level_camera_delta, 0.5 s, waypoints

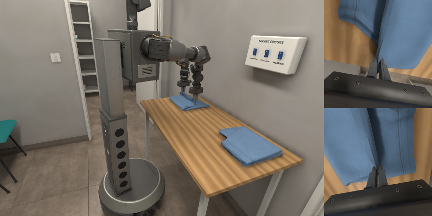R 303 541 1358, 0 100 0, 93 0 38, 5. L 220 542 1554, 0 100 0, -93 0 -37, 8. Base. Camera 1397, 1 41 91, 100 -3 0

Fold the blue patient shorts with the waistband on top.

R509526503500500500495 L509525504500500500497 B500500500
